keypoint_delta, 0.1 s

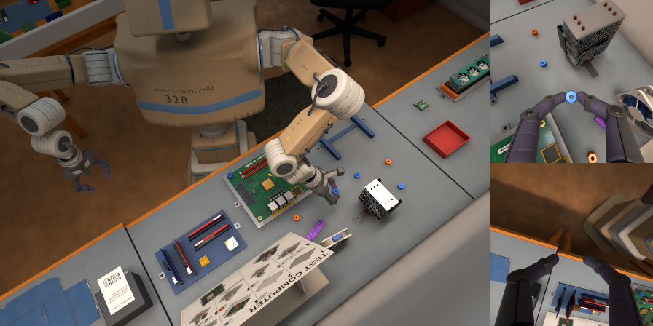R -529 873 420, 0 100 0, 66 0 76, 38, tips 0 -28 146, 0 27 147. L 202 962 398, 56 82 5, 11 -1 -99, 13, tips 0 15 145, 0 -14 146. Base. Camera 1866, -7 88 47, 100 8 0

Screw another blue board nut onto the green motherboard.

R500500500497501497503501504t500500500i500500500 L473499523499500525499499500t500485494i500524489 B500500500
